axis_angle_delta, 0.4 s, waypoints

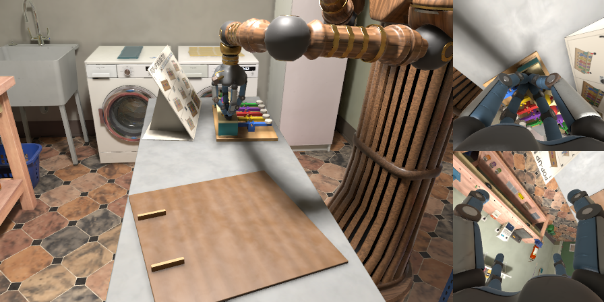R 774 -205 614, 57 3 -82, -1 100 3, 195, tips 0 -110 179, 109 0 179, 0 109 179, -109 0 179. L 561 -145 124, 0 0 -100, 100 6 0, 5, tips 0 12 179, 13 0 179, 0 -12 180, -13 0 180. Base. Camera 897 1077 611, -23 -85 -46, -97 25 3

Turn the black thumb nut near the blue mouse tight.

right position: 0.0 0.0 0.0; middle: 0.0 0.0 0.0; ring: 0.0 0.0 0.0
left position: 0.0 0.0 0.0; rotation: 0.00 0.00 1.00 43.9; gripper: 0.2; thumb: 0.0 -0.1 -0.1; index: -0.1 0.0 -0.1; middle: 0.0 0.2 -0.1; ring: 0.2 0.0 -0.1
base: 0.0 0.0 0.0
